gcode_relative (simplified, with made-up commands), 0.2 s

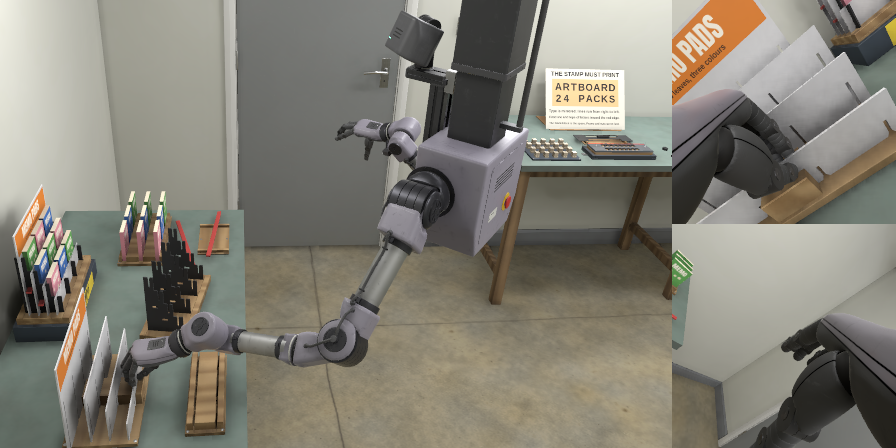R 537 -354 295, 55 -21 -80, 83 24 51, 96, tips 15 -12 123, 26 105 124, 5 106 125, -16 106 122, -40 102 103. L 496 665 57, 29 24 -93, -73 -56 -38, 0, tips 15 -40 124, 21 -55 125, 5 -55 125, -11 -55 122, -29 -51 110. Base. Camera -495 1460 1189, 44 -75 -50, -84 -54 6

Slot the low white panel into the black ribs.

T2 M100 (middle) 0.0 1.0 -0.5
T2 M100 (ring) 0.0 1.0 -1.2
